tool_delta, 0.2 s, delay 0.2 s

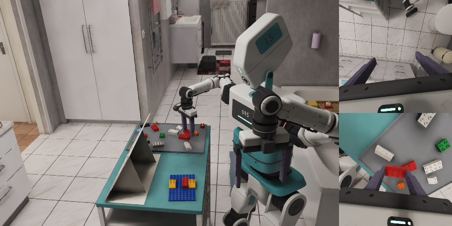R 61 942 1660, 3 100 3, -54 -1 84, 62. L 239 617 775, 0 100 0, 99 0 10, 128. Base. Camera 1016, -2 44 90, 100 6 0

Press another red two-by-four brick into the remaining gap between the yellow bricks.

R566427497502498518490 L500500500 B500500500
